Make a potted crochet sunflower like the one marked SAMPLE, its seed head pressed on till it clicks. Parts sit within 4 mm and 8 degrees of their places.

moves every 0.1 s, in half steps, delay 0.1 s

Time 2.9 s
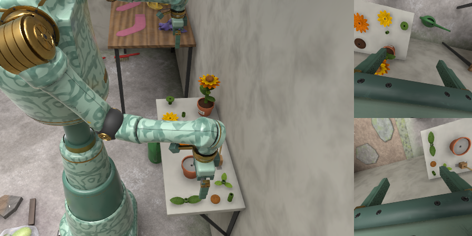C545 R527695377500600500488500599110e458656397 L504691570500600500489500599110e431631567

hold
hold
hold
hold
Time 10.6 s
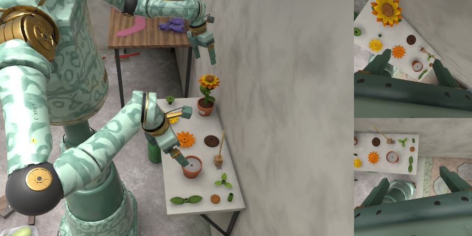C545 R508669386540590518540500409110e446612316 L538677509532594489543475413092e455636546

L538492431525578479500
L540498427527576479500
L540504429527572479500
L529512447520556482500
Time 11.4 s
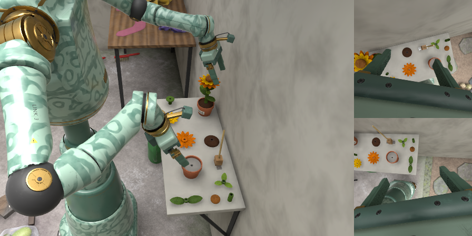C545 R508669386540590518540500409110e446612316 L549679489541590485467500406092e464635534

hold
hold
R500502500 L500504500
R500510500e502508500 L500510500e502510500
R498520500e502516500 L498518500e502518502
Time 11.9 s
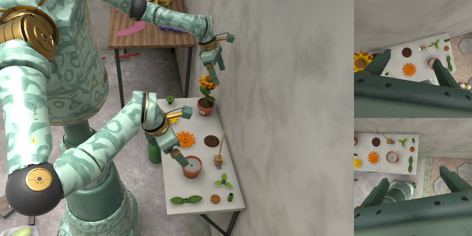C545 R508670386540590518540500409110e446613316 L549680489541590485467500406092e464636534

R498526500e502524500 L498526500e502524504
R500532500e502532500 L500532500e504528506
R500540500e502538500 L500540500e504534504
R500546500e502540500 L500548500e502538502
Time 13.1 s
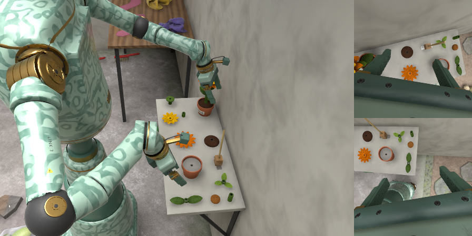C545 R508696386540590518540500408110e447638316 L549707489541590485467500405092e465660537

R500540500e502540500 L498540500e502538504
R500540500e504538500 L500538500e502538502
R500538500e504538500 L500538500e502538502
R500536500e502536500 L500538500e502538504
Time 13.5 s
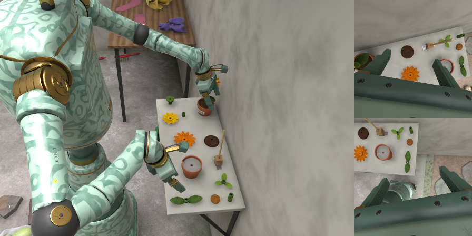C545 R508705386540590518540500408110e447647316 L549716489541590485467500405092e466668537

R498536500e502536500 L498538500e502538504
R498536500e504536500 L498536500e504538504
R500542500e504540500 L500540502e504540504
R500544500e504540500 L500542502e504540502
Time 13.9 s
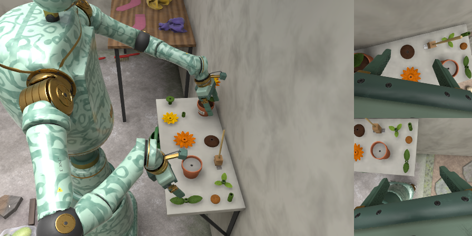C545 R508714386540590518540500408110e448655316 L549725489541590485467500405092e466677538

R500540500500500502500e504538500 L500540500e504538504
R498536500e504538498 L498538500e504540504
R498536500e502536498 L498536500e504540504
R498540500e502536498 L500538500e504540504
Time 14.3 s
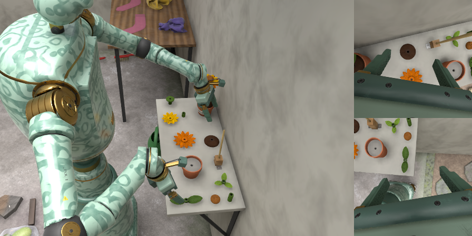C545 R508723386539590518540500409110e449663316 L549734489541590485467500405092e467686539

R500538500e504536498 L500538500e506538504
R500540500e504538498 L498542500e506540504
R500542500e504538498 L498542500e504540504
R500538500e504536498 L500538500e506538504
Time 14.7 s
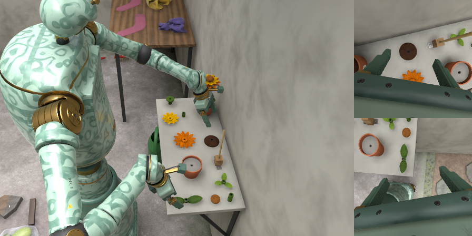C545 R508732386540590518540500408110e449671316 L549743489541590485467500405092e468695540

R500536500e504534498 L500536500e506536506
R498536500e504534498 L500536500e506538506
R498536502e504534498 L500536500e506538506
R498536500e504534498 L498534500e508536508
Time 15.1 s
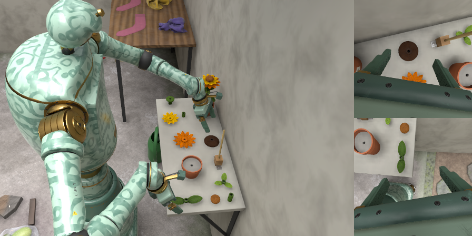C545 R508741386539590518540500409110e450679315 L549751489541590485467500405092e469703542

R500530500e504530496 L498528500e508534510
R500520500e504522496 L500520500e508526508
R500512500e502514498 L500512500e506514506
R500504500500500498500
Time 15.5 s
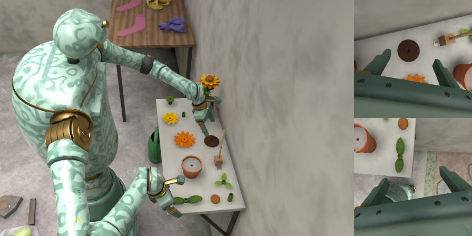C545 R508746386540590518540500408110e451684315 L549757489542590485467500405092e470709544

R498502500
hold
L500502500
hold
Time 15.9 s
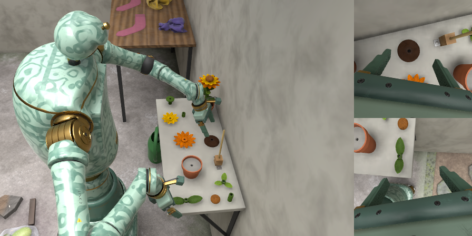C545 R508747386540590518540500408110e451684315 L549757489542590485467500405092e470709544

R502500502 L500502500
R518502508 L506512500
R538506515 L514526498502502500500
R563510526500502500500 L524544499
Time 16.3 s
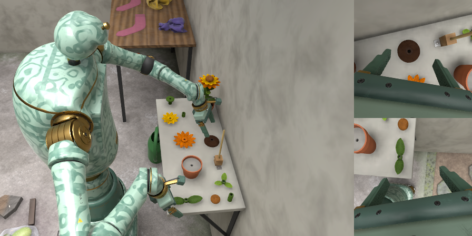C545 R511747387540590518540500409110e453688317 L550759489541590485467500406092e471709542

R585510534 L532558497500502500500
R593510538500504500500 L524554499
R593512538500504500460 L512538500500502498500
R593514538498504500460 L504520500500502498500
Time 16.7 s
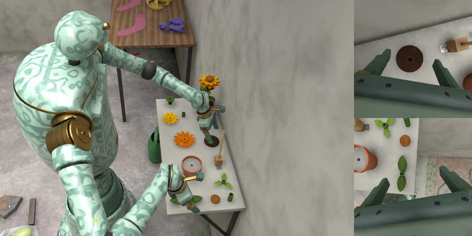C545 R529750394540590517538501408110e467702329 L556770488541590485466500406092e473712536

R593516538498504498460
R591520536500504498466
R591524534500504498500 L498500500
R589532534500504498500
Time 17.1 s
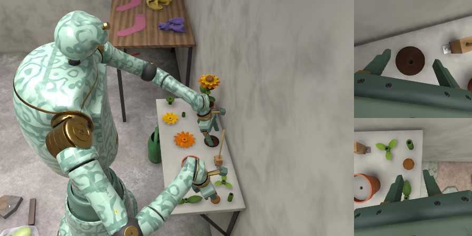C545 R550754403540590516536500407036e480708344 L556772488541590485465500406092e472712535

R583538534
R565538526500502498500
R544532515
R522518507
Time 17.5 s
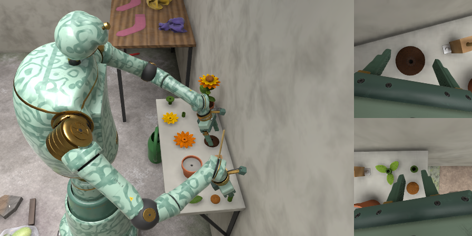C545 R567763409540591515534501406036e487710359 L556772489541590485465500406092e472712535

hold
R500500498
hold
L500502500500500500496
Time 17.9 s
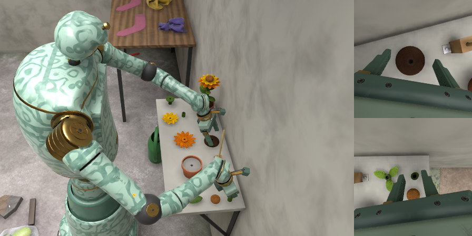C545 R568764410541590515534500406036e488710359 L556772488541590485465500406092e472712535

L500512500
L498524502
L498528502
L500528502
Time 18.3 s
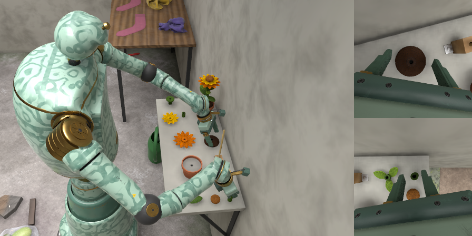C545 R569764409541590515534500406036e487710359 L556776489541590485465500406088e472713534

L500520502
L498510502
L498504500
hold
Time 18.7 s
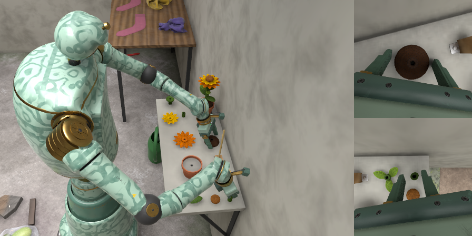C545 R569764409541590515534500406036e487710359 L556780489541590485465500406088e472714533

hold
L500498500500500500480
hold
L500500500
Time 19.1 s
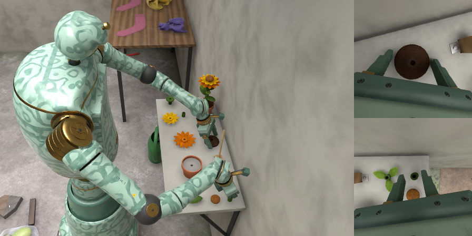C545 R569764409541590515534500406036e487710359 L556779489541590485465500406075e472714533

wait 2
L498500500500500500493
L498496500500500500504
L498482498
L498464496
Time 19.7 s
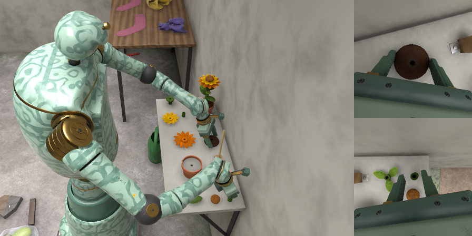C545 R569764409541590515534500406036e487710359 L556778489541590485465500406074e472714533

L485450478
L469442453
L458444433
L450448421
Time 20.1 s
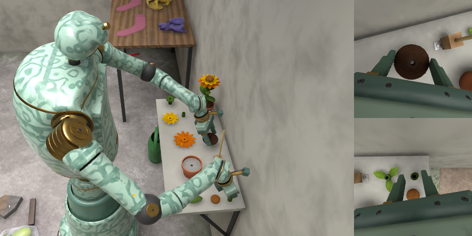C545 R569764409541590515534500406036e487710359 L550766480542590485465500406074e472712535

L448456415
L444460411
L444468413
L444474411
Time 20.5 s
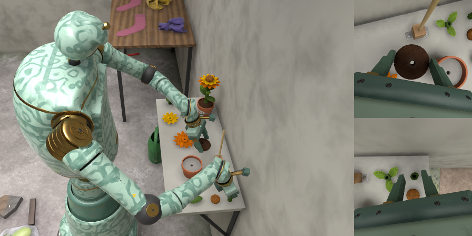C545 R569764409541590515534500406036e487710359 L538758461542590485465501406074e474714529

L442484411
L448496419
L462512439
L477522467
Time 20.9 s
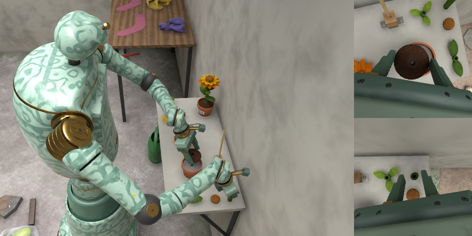C545 R569764409541590515534500406036e487710359 L527757444541590486465501406074e475716518

L490516488
L496506496
hold
hold
L510506498
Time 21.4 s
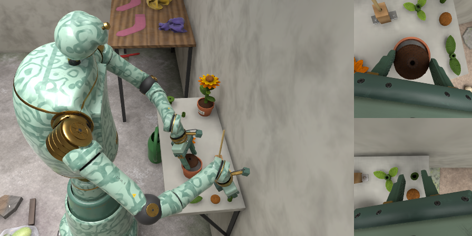C545 R569764409541590515534500406036e487710359 L526759442541590485465501406074e474717517

L520512496
L514510496
L504506498
L498504500
